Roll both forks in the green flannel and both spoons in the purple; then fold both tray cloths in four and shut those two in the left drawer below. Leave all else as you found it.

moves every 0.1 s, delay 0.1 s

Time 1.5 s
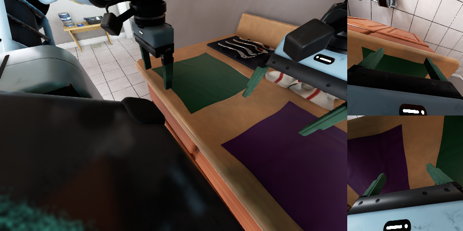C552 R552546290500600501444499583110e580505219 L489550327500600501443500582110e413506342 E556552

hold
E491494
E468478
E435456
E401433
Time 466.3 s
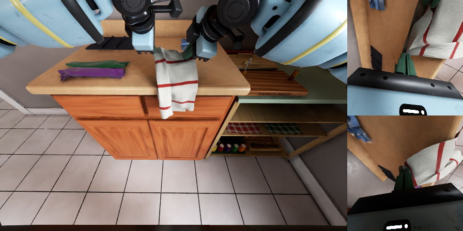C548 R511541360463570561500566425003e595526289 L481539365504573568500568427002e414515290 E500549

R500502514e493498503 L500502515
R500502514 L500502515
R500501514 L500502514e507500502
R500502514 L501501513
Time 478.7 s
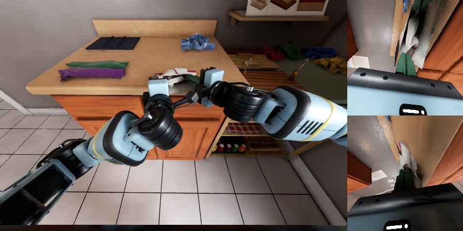C548 R514557350449516584503598483003e615552277 L486558340488514598502599486002e427587282 E500549

R500501500
hold
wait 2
L500499500499500500510e503503499
L500499499498500499517e505506497
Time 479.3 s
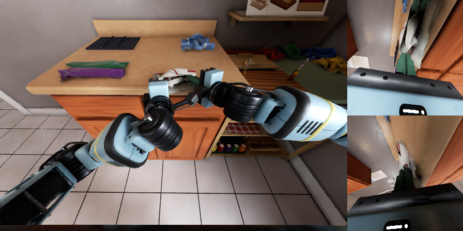C548 R514558350449517584503598482003e615552277 L486558340488514598502599486002e427587281 E500549

L500499497498501499500e506507496
L500499495498501500500e507507496
L500499493e508507495
L500499491499500500500e508507494
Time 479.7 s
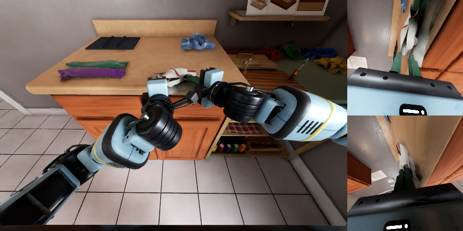C548 R514557349449517584503598482003e615552277 L486558338489518598503598483019e430590279 E500549

L499498490e507507494
L498499490499500500504e507508494
L496498491e504508494
L494497493499502499500e499507494
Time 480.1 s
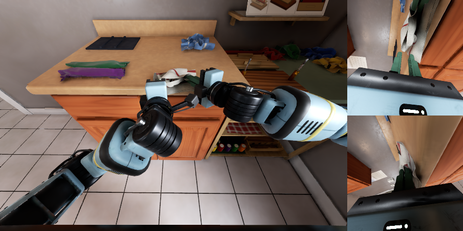C548 R514558350449517584503598482003e615552277 L486557334489519598503598481023e433594277 E500549

L491496495499507498500
L487496496499510498500
L484496497500511498500
L483495498500512498500
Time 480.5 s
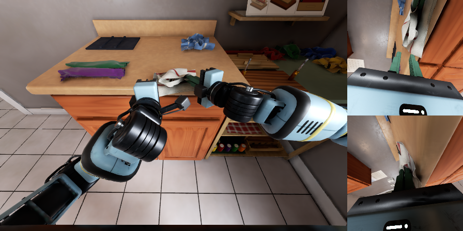C548 R514558350449517584503598482003e615552277 L481555332500520598503598480023e425596273 E500549

L483495498499512498503
L483494498499512498500e465497491
L483493499499512498500e463494490
L482491500499512498500e465492490
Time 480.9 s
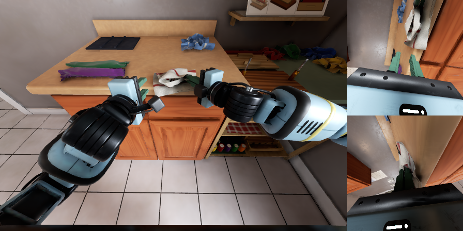C548 R514558349449517584503598482003e615552277 L474553331518521596503598478026e410595269 E500549

L482490502495510498500e472488497
L481490503490507499500e480482506
L481487505487505499500e486477512
L481485506485505499503
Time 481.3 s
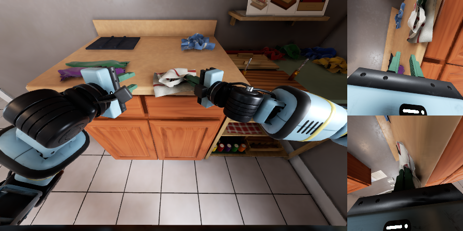C548 R514557349449517584503598482003e615552277 L466548332531530590502595468026e400588270 E500549

L481485507485505499500
L481485507485505499500
L482485506486505499500
L484486505487505499500
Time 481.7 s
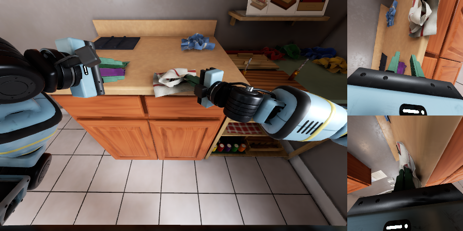C548 R514557349449517584503598482003e615552277 L457541335538547579502585448029e398577276 E500549

L487489504490504499500e493479507
L490491503493502500500e490482503
Le494490501
L499499500499500500500
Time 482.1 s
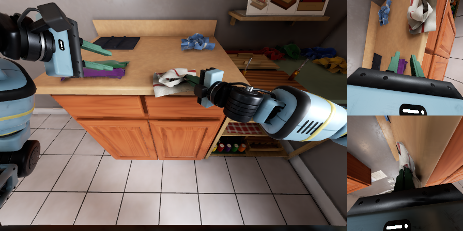C548 R514558350449517584503598482003e615552277 L452536337543557570501578437029e395570279 E500549

hold
hold
R500497501
R500494503499500500500
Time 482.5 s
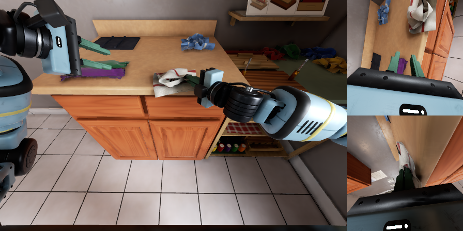C548 R514557350449517584503598482003e615552277 L452537337543557570501577437029e395570279 E500549

R499491505498501500500
R499489507497502500500
R498487507497502499500
R498485507497502499500
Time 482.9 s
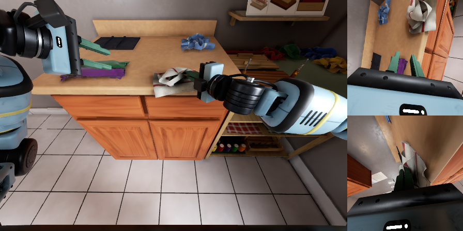C548 R514553352451521584503598478003e614547279 L452537337543557570501577437029e395570279 E500549

R499486508497502500500
R499486509497501500500
R499486509497501499500
R498487510496502499500
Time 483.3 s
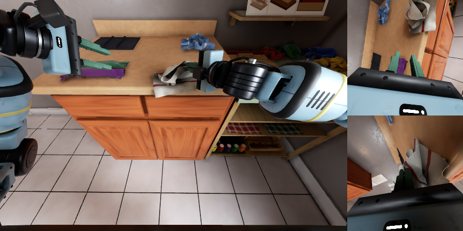C548 R513546356453525584504596474003e611541282 L452537337543557570501577437029e395570279 E500549

R498490512495502500500
R498491513494501500500
R499492514493501499500
R498493514493501499500e490482505
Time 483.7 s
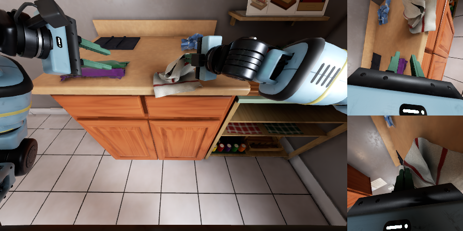C548 R512542361455533583504594465003e607535284 L452537337543557570501577437029e395570279 E500549

R498494514493502500500
R498494515494502500500
R499496515494501499500
R498497515493501499500
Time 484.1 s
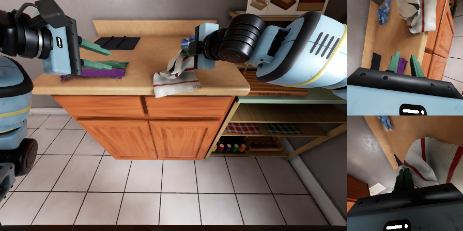C548 R512540368457541580504590456003e602530287 L452537337543557570501577437029e395570278 E500549

R498498515493501500500
R498500516493500500500
R499503516493500499500
R499504516493500499500
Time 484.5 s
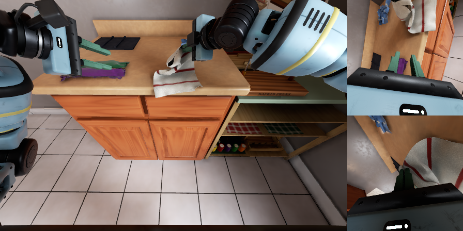C548 R511540375457550575504584446003e596527289 L452537337543557570501577437029e395570278 E500549

R498504515493500500500
R499504516493500500500
R499506515493500499500
R498507515494500499500
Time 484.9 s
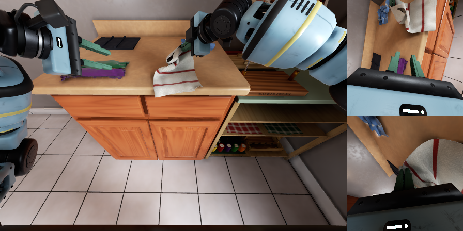C548 R510543382457558569505578437003e589527292 L452537337543557570501577437029e395570279 E500549

R498508514495500500500
R499510514496501500500
R500511513497501500500
R499512512497500500500
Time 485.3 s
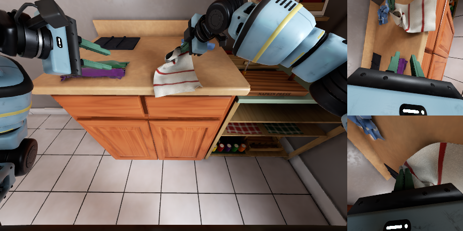C548 R509547387458563565504574432003e582528294 L452537337543557570501577437029e395570279 E500549

R499512512497500499500
R499512512496500499500
R499512511497500500500
R500513510497500500500
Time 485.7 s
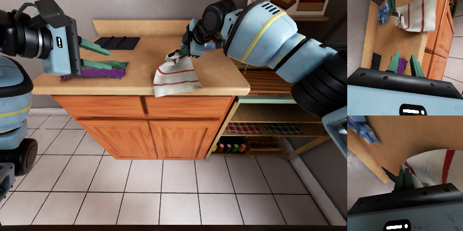C548 R509552393458566562505570429003e575531296 L452537337543557570501577437029e395570279 E500549

R500513509
R499512507499500500500
R500511505499501500500
R501508504
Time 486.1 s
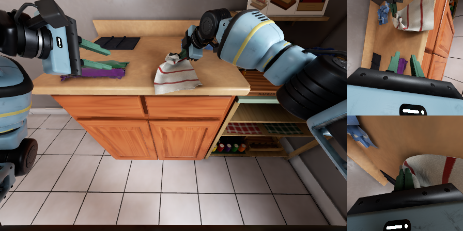C548 R509558396458568560505568427003e570533296 L452537337543557570501577437029e395570278 E500549

R500504502
hold
hold
hold
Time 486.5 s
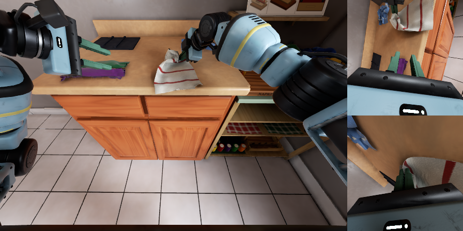C548 R509559396459568560505568427003e569534296 L452537337543557570501577437029e395570279 E500549

hold
hold
hold
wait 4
L501499500501501501500
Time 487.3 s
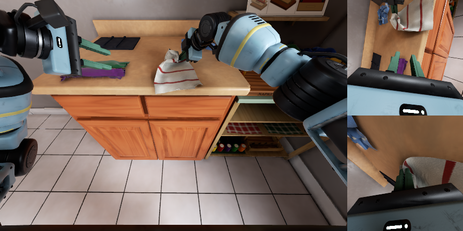C548 R509559396459568560505568427003e569533296 L452537337543557570501577437029e395570278 E500549

L502499500503503504500
L504498500505504507500
L505497500507506510500
L507496499509508513500
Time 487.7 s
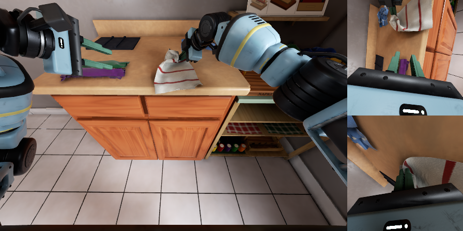C548 R509559396459568560505568427003e569533296 L453536337541556572489581443029e394569279 E500549

L508496499511509516500
L509496498512510519500
L510496498514512521500
L511497498515514523500e494486501
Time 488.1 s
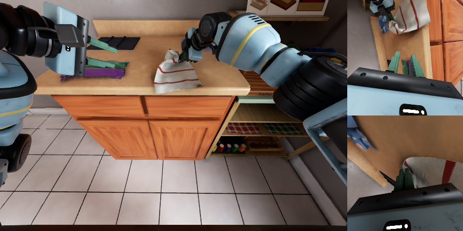C548 R509559396459568560505568427003e569533296 L457534336537554575458582462029e393565280 E500549

L512497498515515526500e494484502
L511497497516515528500e493483501
L512498496517516530500e495484501
L511500496517516532500e493484500
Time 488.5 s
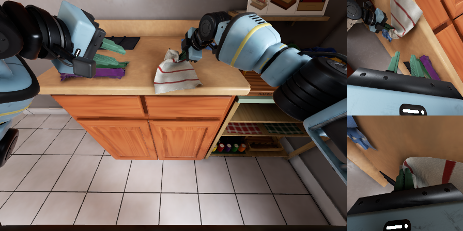C548 R509558396459568560505568427003e569533296 L463533335533550580422562494029e391557281 E500549

L510501497517517533500e493483499
L509501496517517534500e493484499
L509502496517517534500e495485499
L508504496516517535500e494484498
